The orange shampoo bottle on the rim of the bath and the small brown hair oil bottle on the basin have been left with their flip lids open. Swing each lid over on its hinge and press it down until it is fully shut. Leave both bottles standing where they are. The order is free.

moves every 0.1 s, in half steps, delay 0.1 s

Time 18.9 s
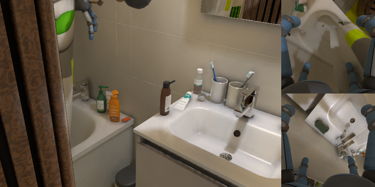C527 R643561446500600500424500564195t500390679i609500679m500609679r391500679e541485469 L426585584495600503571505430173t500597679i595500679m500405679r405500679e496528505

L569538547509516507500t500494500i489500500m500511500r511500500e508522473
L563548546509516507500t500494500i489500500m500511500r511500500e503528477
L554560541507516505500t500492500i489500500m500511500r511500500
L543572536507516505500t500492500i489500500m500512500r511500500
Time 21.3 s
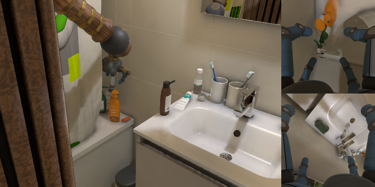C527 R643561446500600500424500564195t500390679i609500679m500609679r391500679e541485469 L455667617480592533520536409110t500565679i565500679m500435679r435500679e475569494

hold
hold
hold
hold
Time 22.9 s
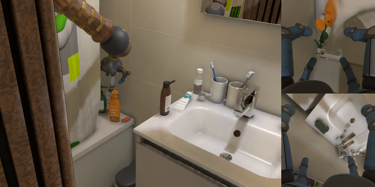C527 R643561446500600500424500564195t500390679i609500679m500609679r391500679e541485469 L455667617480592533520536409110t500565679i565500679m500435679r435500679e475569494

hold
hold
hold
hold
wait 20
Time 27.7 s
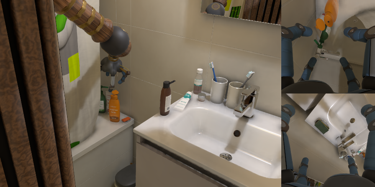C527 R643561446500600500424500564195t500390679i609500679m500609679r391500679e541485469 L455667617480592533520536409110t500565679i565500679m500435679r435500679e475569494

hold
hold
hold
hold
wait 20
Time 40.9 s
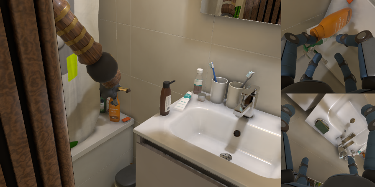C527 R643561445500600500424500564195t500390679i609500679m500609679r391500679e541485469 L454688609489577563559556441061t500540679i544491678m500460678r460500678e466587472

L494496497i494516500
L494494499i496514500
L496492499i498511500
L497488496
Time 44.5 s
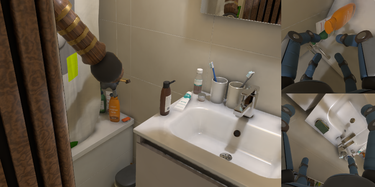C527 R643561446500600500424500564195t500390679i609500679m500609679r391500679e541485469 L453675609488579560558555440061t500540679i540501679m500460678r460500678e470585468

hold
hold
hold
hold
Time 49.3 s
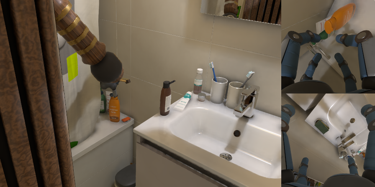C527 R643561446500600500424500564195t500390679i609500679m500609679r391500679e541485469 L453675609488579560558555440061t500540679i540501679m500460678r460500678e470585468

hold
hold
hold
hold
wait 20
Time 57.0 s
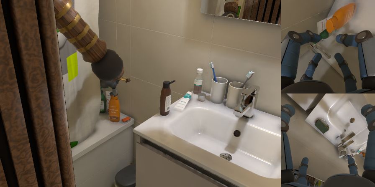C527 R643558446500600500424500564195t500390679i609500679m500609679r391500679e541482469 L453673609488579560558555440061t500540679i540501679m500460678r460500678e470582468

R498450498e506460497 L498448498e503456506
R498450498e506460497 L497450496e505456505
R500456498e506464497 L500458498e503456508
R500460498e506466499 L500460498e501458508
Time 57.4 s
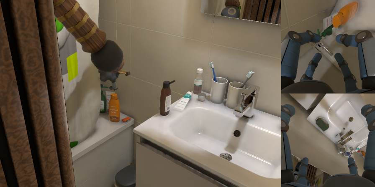C527 R643548446500600500424500564195t500390679i609500679m500609679r391500679e541473469 L453663609488579560558555440061t500540679i540501679m500460678r460500678e471574468

R498460498e506466499 L500458498e501458508
R498458498e504464499 L498458498e501456508
R498460498e506464499 L498460498e501456510
R497458496e506464499 L498460498e501456508
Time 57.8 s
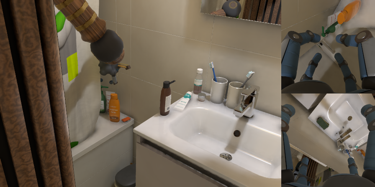C527 R643539446500600500424500564195t500390679i609500679m500609679r391500679e541464469 L453654609488579560558555440061t500540679i540501679m500460678r460500678e471565468

R497456496e506464499 L498456498e503456508
R498460498e506464499 L498458498e501456508
R498460498e506466499 L499460496e501456508
R498460498e506464499 L498460498e501456508
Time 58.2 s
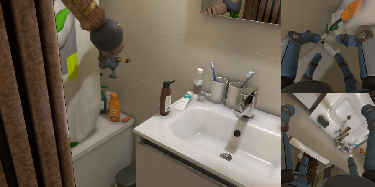C527 R643530446500600500424500564195t500390679i609500679m500609679r391500679e541455469 L453645609488579560558555440061t500540679i540501679m500460678r460500678e471556468

R498460498e506464499 L498460498e501456510
R498458498e506464499 L498458498e501456508
R497458496e506464499 L500458498e501456508
R497458496e506464499 L500458498e501456508
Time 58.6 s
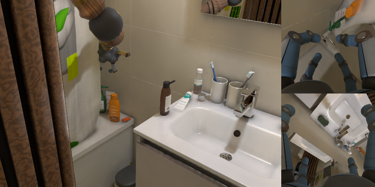C527 R643522446500600500424500564195t500390679i609500679m500609679r391500679e541446469 L453636609488579560558555440061t500540679i540501679m500460678r460500678e471547468

R498458498e506464499 L498458498e503456510
R498462498e506468499 L497462496e501456510
R498470498e506472499 L497470496e498456512
R498482498e506482499 L498482498e500470512
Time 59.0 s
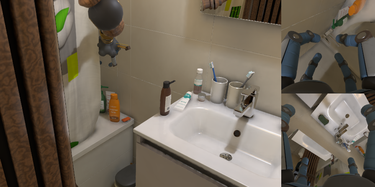C527 R643513446500600500424500564195t500390679i609500679m500609679r391500679e541437469 L453627609488579560558555440061t500540679i540501679m500460678r460500678e471538468

R497492496 L498492498e501486510
hold
R500496498
hold
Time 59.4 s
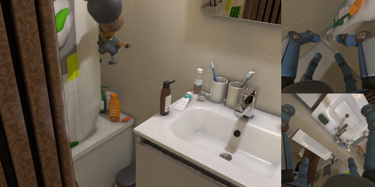C527 R643511446500600500424500564195t500390679i609500679m500609679r391500679e541434469 L453625609488579560558555440061t500540679i540501679m500460678r460500678e470535468

hold
hold
hold
L510492486498508502500t500504500i503499500m500496500r497500500
L526488472497518505500t500509500i509499500m500491500r491500500
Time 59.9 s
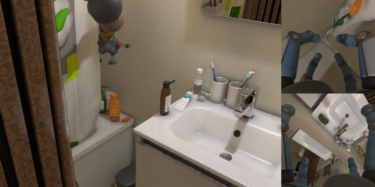C527 R643511446500600500424500564195t500390679i609500679m500609679r391500679e541434469 L453625609488579560558555440061t500540679i540501679m500460678r460500678e470535468

L551480448495532507500t500514500i514500500m500486500r486500500
L571474430493544509500t500516500i517500500m500483500r483500500
L582468420493552511500t500516500i517500500m500483500r483500500
L580466418491552511500
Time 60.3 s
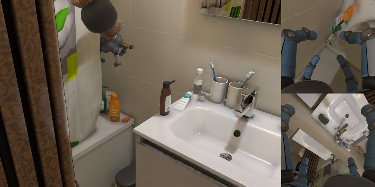C527 R643511446500600500424500564195t500390679i609500679m500609679r391500679e541434469 L464622599497581559540555427088t500554679i553500679m500447679r447500679e466540455

L575464417491552509500e465522448
L571460415491552509500
L565454414489554510500
L558450411489554510500
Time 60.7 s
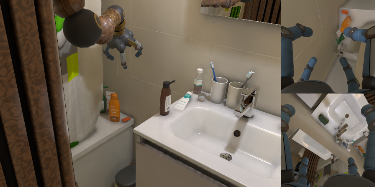C527 R643511445500600500424500564195t500390679i609500679m500609679r391500679e541435469 L482613581512584553504553415109t500564679i564500679m500436679r436500678e456546440

L552446410489552512500
L550444408489552512500
L550442408489552510500
L550444408489552510500e488504500
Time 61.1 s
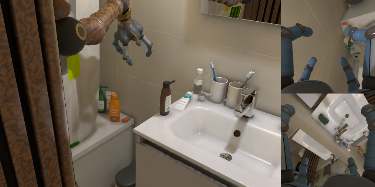C527 R643511445500600500424500564195t500390679i609500679m500609679r391500679e541435469 L495602561523589540465546418110t500565679i564500679m500436679r436500678e446550434

L552446408489554512500e497502505
L554450408489554512500
L556460405489552512500
L557474403489552510500
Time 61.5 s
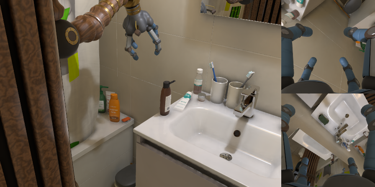C527 R643511445500600500424500564195t500390679i609500679m500609679r391500679e541435469 L507590540528593524432537437110t500565679i564500679m500436679r436500678e442551433

L561492403489552510500e524492501
L563508402489552512500e534488495
L565520402489552512500e538486495
L562524411491550509500e538486495
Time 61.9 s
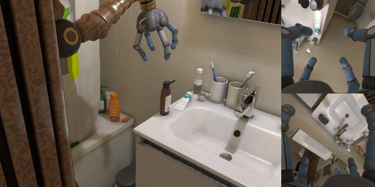C527 R643511445500600500424500564195t500390679i609500679m500609679r391500679e541435469 L521588519526596507410526466110t500565679i564500679m500436679r436500678e444551433

L545518433493538507500
L526510458495522505500
L508504483496510503500
L499500496
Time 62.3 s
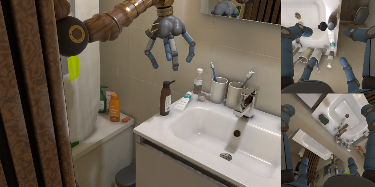C527 R644511445500600500424500564195t500390679i609500679m500609679r391500679e541435469 L532592503519598495402519492110t500565679i564500679m500436679r436500678e449549432

L496500499500500498500
hold
hold
hold
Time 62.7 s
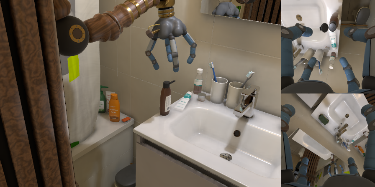C527 R643511445500600500424500564195t500390679i609500679m500609679r391500679e541435469 L532593503519598494402519494110t500565679i564500679m500436679r436500678e449549432

hold
hold
hold
hold
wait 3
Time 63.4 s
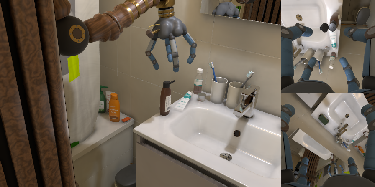C527 R643511445500600500424500564195t500390679i609500679m500609679r391500679e541435469 L532593503519598494402519494110t500565679i564500679m500436679r436500678e449549432

hold
hold
hold
hold
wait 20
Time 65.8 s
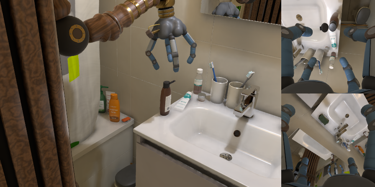C527 R643511445500600500424500564195t500390679i609500679m500609679r391500679e541435469 L532593503519598494402519494110t500565679i564500679m500436679r436500678e449549432

hold
hold
hold
hold
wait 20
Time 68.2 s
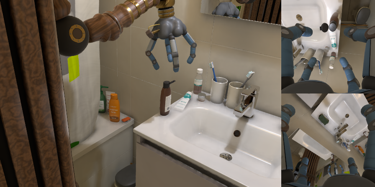C527 R643511445500600500424500564195t500390679i609500679m500609679r391500679e541435469 L532593503519598494402519494110t500565679i564500679m500436679r436500678e449549432

hold
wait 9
L500516500t500497500i497500500m500503500r503500500
L506532501i495500500m500505500r505500500
L508538503t500498500i498500500m500502500r502500500
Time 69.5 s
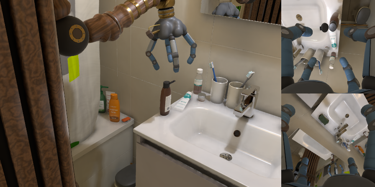C527 R643511445500600500424500564195t500390679i609500679m500609679r391500679e541435469 L533594503519598494402519494109t500564679i564500679m500436679r436500678e449549432

L508538503500498498500t500498500i498500500m500502500r502500500
L504542499t500495499i493500499m500507499r506500499e506498501
L502544498t500499500i498500500m500502500r502500500
L501534496i501500500m500499500r499500500
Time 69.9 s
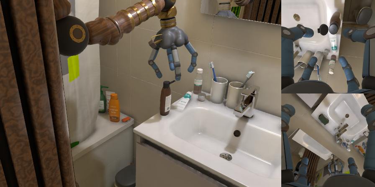C527 R643511445500600500424500564195t500390679i609500679m500609679r391500679e541435469 L535603503520598494402519493101t500561679i560500679m500440678r440500678e449549432

L498520498t500498501i499500501m500501501r501500501
L494508497t500499500i498500500m500502500r502500500
L492502497498500498500t500495499i492500499m500508499r507500499
L490500497497500496500t500496500i496500500m500503500r503500500
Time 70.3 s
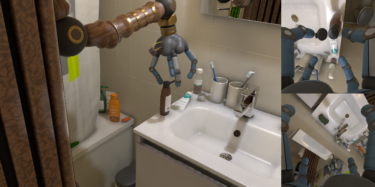C527 R643511445500600500424500564195t500390679i609500679m500609679r391500679e541435469 L535609503520598494402519493097t500559679i558500679m500442679r442500679e448549433

L490498497495500495500t500493500i496500500m500504500r504500500
L489498495493500493500t500496501i496500501m500503501r503500501
L488500500493500491500t500496500i496500500m500504500r504500500
L488498502490500487500t500495500i495500500m500504500r504500500
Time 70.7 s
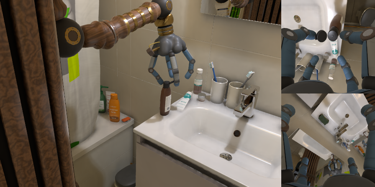C527 R643511445500600500424500564195t500390679i609500679m500609679r391500679e541435469 L534609502523597491403523492086t500552679i552500679m500447679r447500678e445550433

L488496502488500486500t500495500i495500500m500505500r505500500
L486496502486500484500t500495500i495500500
L486498504483500482500t500500501i500501500m500504500r504500500e503498506
L486500504483500480500t500501500i501501500m500505500r504500500e507498505
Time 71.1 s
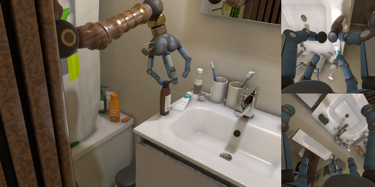C527 R643511445500600500424500564195t500390679i609500679m500609679r391500679e541435469 L532608502533593483406532490076t500547679i548499679m500452679r452500679e441552435

L488500502483500482500r504500500e505500507
L486500502483500482500m500505500r504500500e504500512
L486500502483500482500m500505500r504500500
L486502502485500482500r504500500
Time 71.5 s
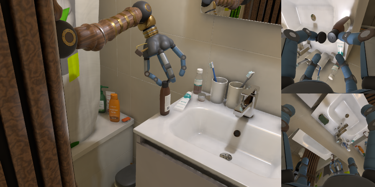C527 R643511445500600500424500564195t500390679i609500679m500609679r391500679e541435469 L531608503546584471411543485072t500548679i549500679m500457679r456500679e440552436

L486502502485500482500m500505500r504500500
L486502502486500484500r504500500
L488502502486500486500t500499500i498500500m500501500r501500500
L492502501490500489500t500495498i493500498m500504498r504500498
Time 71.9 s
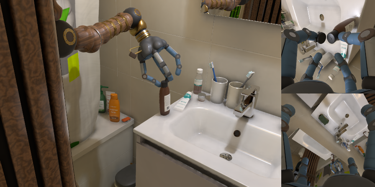C527 R643511445500600500424500564195t500390679i609500679m500609679r391500679e541435469 L529609504556574462417552479067t500548679i549500679m500462679r461500679e439552438

L496500499t500492498i489500497m500508497r508500497
L498488498507500505500
L496478501514500514500i494500498
L494476503514502516500t500497499i496500499r503500499
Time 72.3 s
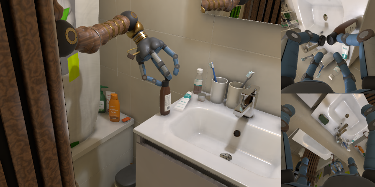C527 R643511446500600500424500564195t500390679i609500679m500609679r391500679e541435469 L528608504558571461419554478054t500542677i540500677m500469676r467500676e439552439

L491478505512500514500t500497500i496500500r502500500e514496500
L487484508512500512500t500499502i501500503m500491503r492500503
L489490506510500511500
L490496503505500507500t500501500i501500500m500496501r497500501
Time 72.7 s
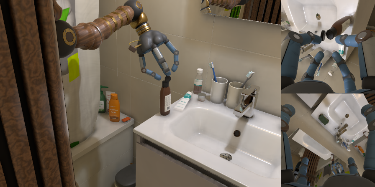C527 R643511445500600500424500564195t500390679i609500679m500609679r391500679e541435469 L527604506549581468413547484050t500539677i537500677m500469676r469500676e439553438

Lt500500501i501500500m500497501r497500501
hold
L497498496t500499501i501500501
hold
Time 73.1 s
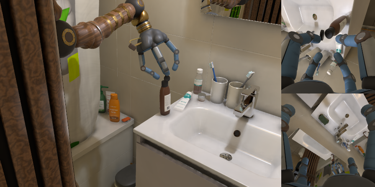C527 R643511445500600500424500564195t500390679i609500679m500609679r391500679e541435469 L526604507547583470412544485057t500539679i539500678m500463679r462500678e439553438

Lm500499500
hold
L495500497
hold
hold
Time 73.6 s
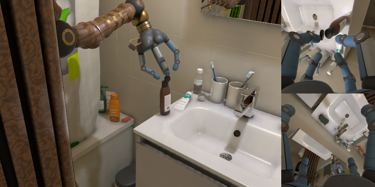C527 R643511445500600500424500564195t500390679i609500679m500609679r391500679e541435469 L526604507547583470412544485058t500538679i539500679m500461679r462500679e439553438

L496498499
hold
L497500496502500502500
L497504496503500504500
L495506497503500504500
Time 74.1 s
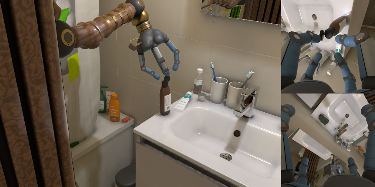C527 R643511445500600500424500564195t500390679i609500679m500609679r391500679e541435469 L526604507546584471411543485058t500538679i539500679m500461679r462500679e438553438

L494506499505500503500
L494506501505500503500
L494506501503500504500
L492506501502500502500
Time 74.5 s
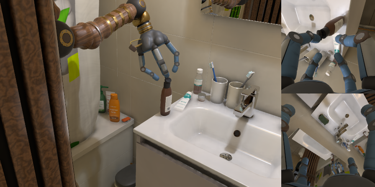C527 R643511445500600500424500564195t500390679i609500679m500609679r391500679e541435469 L525605507543586473410541486058t500538679i539500679m500461679r462500679e438553438

L494504501
L494502501
hold
hold
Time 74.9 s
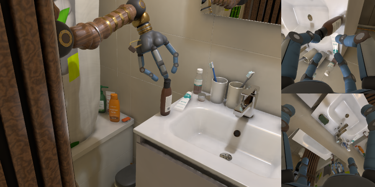C527 R643511445500600500424500564195t500390679i609500679m500609679r391500679e541435469 L524606508543586474410541487058t500538679i539500679m500461679r462500679e437553439

hold
L499504496500502500500
L502510498
L500512498
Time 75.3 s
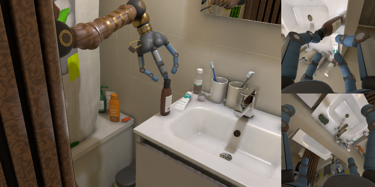C527 R643511445500600500424500564195t500390679i609500679m500609679r391500679e541435469 L525607508543586473410541487058t500538679i539499679m500461679r462500679e437553439

L498516498
L498520498i499503501
L498520498i498505501
L498520498502500502500i497506501
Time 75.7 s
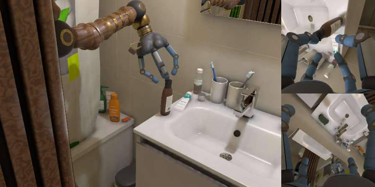C527 R643511445500600500424500564195t500390679i609500679m500609679r391500679e541435469 L525609507543586472410541487058t500538679i541494678m500461679r462500679e438553439

hold
L500514500
L500506500i496509502
L498502498i496510502
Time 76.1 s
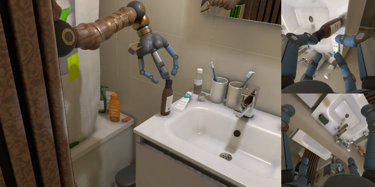C527 R643511445500600500424500564195t500390679i609500679m500609679r391500679e542435469 L525609507543585470410541487058t500538679i541493678m500461679r462500679e439553440

L498500498i496511501e501498494
L498498498i496512501e505498495
L498496498i497511500e504498497
L497492496e504498499
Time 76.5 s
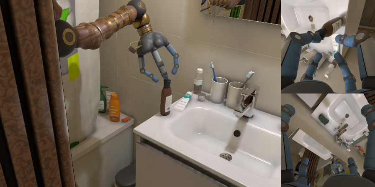C527 R643511445500600500424500564195t500390679i609500679m500609679r391500679e541435469 L525607508543586471410541487058t500538679i537501679m500461679r462500679e439552439

L497486496i499506500e506498499
L497474496i500503500e510498499
L499462496i502494500e516494498
L499458496i502492499e520492499
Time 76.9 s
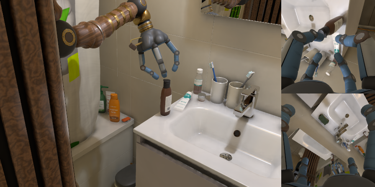C527 R643511446500600500424500564195t500390679i609500679m500609679r391500679e541435469 L525603507542586473409540487058t500538679i536509679m500461679r462500679e439553438

L497462496e522494499
L496476499
Li501499500
hold
